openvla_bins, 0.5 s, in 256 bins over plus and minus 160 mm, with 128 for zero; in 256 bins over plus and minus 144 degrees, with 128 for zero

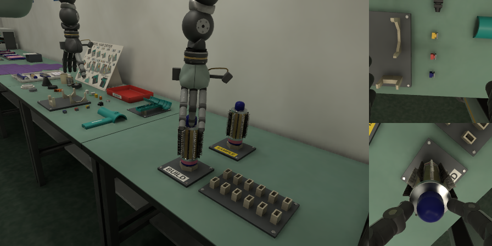R 20 -17 666, -5 93 37, -4 37 -93, 38, tips 0 -29 145, 23 101 130, 0 27 146, -23 103 129. L -498 -237 1110, -4 93 37, 71 29 -64, 126, tips 0 76 145, 23 -74 147, 0 -74 147, -23 -74 147. Base. Camera 404, 4 -93 -38

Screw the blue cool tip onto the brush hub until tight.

129 128 128 131 76 107 77 128 128 128 128 128 128 128 128 128 128 128 128 128 128 128 128 128 128 255 128 128 128 128 128 128 128 128 128 128 128 128 128 128 128
